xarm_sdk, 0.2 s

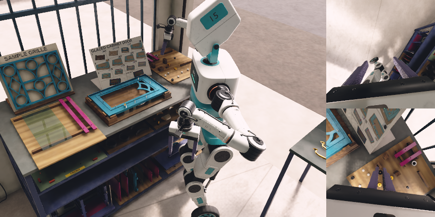R 258 -624 159, 22 -4 -98, -12 -99 1, 15. L 260 419 170, 0 0 -100, 94 -35 0, 95. Base. Camera 465 1295 1123, -10 -78 -61, -100 9 4
right.set_servo_cartesian([258.1, -624.4, 158.8, 179.3, -12.6, -6.8])
right.set_gripper_position(97)
left.set_servo_cartesian([260.0, 419.0, 169.8, -179.9, 0.0, 69.6])
left.set_gripper_position(629)
base.move(0.0, 0.0, 0.0)

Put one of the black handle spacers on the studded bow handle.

right.set_servo_cartesian([242.6, -565.3, 157.8, 179.9, -12.2, -11.9])
right.set_gripper_position(1)
left.set_servo_cartesian([260.2, 419.2, 169.7, -179.9, 0.0, 69.6])
